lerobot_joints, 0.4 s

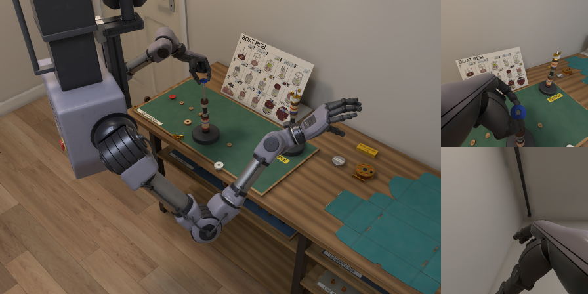R joints 26 14 111 138 30 -136, 684 -318 495, 92 -36 -18, 16 -9 98, 96, tips 15 -12 123, 26 105 124, 5 106 125, -16 106 122, -40 102 103. L joints 10 45 123 51 -80 51, 509 337 303, 6 -49 -87, -97 -24 7, 14, tips 15 -26 124, 22 -65 126, 5 -45 63, -12 -43 55, -28 -40 51. Torso joints 491. Base. Camera -134 -1170 1369, 32 68 -66, 90 -44 -1
{"right_j1.pos": 25.8, "right_j2.pos": 14.3, "right_j3.pos": 110.5, "right_j4.pos": 137.9, "right_j5.pos": 30.2, "right_j6.pos": -135.7, "right_grip.pos": 100, "right_thumb_x.pos": 15.0, "right_thumb_y.pos": -12.1, "right_thumb_z.pos": 123.1, "right_index_x.pos": 25.9, "right_index_y.pos": 105.5, "right_index_z.pos": 124.4, "right_middle_x.pos": 5.0, "right_middle_y.pos": 106.4, "right_middle_z.pos": 125.3, "right_ring_x.pos": -16.1, "right_ring_y.pos": 106.2, "right_ring_z.pos": 121.7, "right_little_x.pos": -39.7, "right_little_y.pos": 102.0, "right_little_z.pos": 103.2, "left_j1.pos": 10.5, "left_j2.pos": 44.7, "left_j3.pos": 123.3, "left_j4.pos": 51.2, "left_j5.pos": -79.9, "left_j6.pos": 51.1, "left_grip.pos": 15, "left_thumb_x.pos": 14.8, "left_thumb_y.pos": -26.4, "left_thumb_z.pos": 124.1, "left_index_x.pos": 22.1, "left_index_y.pos": -65.3, "left_index_z.pos": 125.6, "left_middle_x.pos": 5.0, "left_middle_y.pos": -45.5, "left_middle_z.pos": 62.5, "left_ring_x.pos": -11.8, "left_ring_y.pos": -43.1, "left_ring_z.pos": 55.2, "left_little_x.pos": -27.6, "left_little_y.pos": -39.7, "left_little_z.pos": 50.7, "t1.pos": 490.8, "forward.pos": 0.0, "left.pos": 0.0, "turn_left.pos": 0.0}

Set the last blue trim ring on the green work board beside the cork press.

{"right_j1.pos": 25.8, "right_j2.pos": 14.4, "right_j3.pos": 110.5, "right_j4.pos": 137.9, "right_j5.pos": 30.2, "right_j6.pos": -135.7, "right_grip.pos": 100, "right_thumb_x.pos": 15.0, "right_thumb_y.pos": -12.0, "right_thumb_z.pos": 123.1, "right_index_x.pos": 25.9, "right_index_y.pos": 105.4, "right_index_z.pos": 124.4, "right_middle_x.pos": 5.0, "right_middle_y.pos": 106.3, "right_middle_z.pos": 125.3, "right_ring_x.pos": -16.1, "right_ring_y.pos": 106.2, "right_ring_z.pos": 121.8, "right_little_x.pos": -39.7, "right_little_y.pos": 102.0, "right_little_z.pos": 103.2, "left_j1.pos": 9.3, "left_j2.pos": 43.6, "left_j3.pos": 122.5, "left_j4.pos": 50.0, "left_j5.pos": -78.8, "left_j6.pos": 49.9, "left_grip.pos": 0, "left_thumb_x.pos": 16.7, "left_thumb_y.pos": -42.5, "left_thumb_z.pos": 120.5, "left_index_x.pos": 21.2, "left_index_y.pos": -49.5, "left_index_z.pos": 120.9, "left_middle_x.pos": 5.0, "left_middle_y.pos": -45.6, "left_middle_z.pos": 62.5, "left_ring_x.pos": -11.6, "left_ring_y.pos": -42.3, "left_ring_z.pos": 55.8, "left_little_x.pos": -27.7, "left_little_y.pos": -40.7, "left_little_z.pos": 50.7, "t1.pos": 490.8, "forward.pos": 0.0, "left.pos": -0.2, "turn_left.pos": 0.0}
